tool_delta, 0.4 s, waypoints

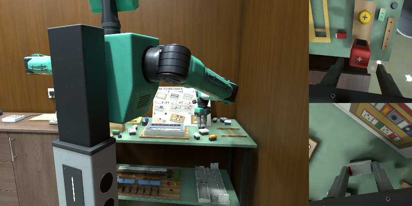R 314 424 1357, 0 100 -1, 80 1 60, 44. L -350 203 1366, 0 100 0, -21 0 -98, 62. Base. Camera 459, 0 20 98, 100 2 0

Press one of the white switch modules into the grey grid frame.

R500500489500500500484 B500500500
